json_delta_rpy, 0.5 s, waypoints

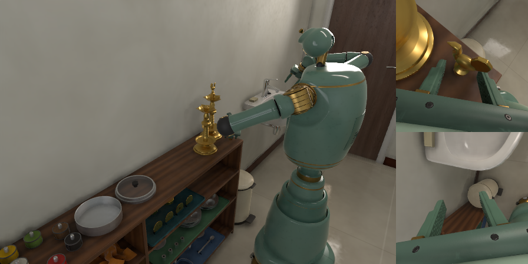R 358 -482 1076, 50 -2 -86, -81 -37 -46, 56. L 488 31 826, 33 -56 -76, -86 -51 0, 52. Base. Camera -288 1342 1621, 55 -70 -45, -78 -63 2

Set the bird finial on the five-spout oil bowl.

{"right": {"position": {"x": 0.0, "y": 0.1, "z": -0.2}}, "left": {"position": {"x": 4.3, "y": -7.8, "z": -9.7}, "rotation": {"roll": 0.4, "pitch": -0.3, "yaw": -0.9}, "grip": 0.14}, "base": {"forward": 0.0, "left": -0.4, "turn_left": 0.0}}
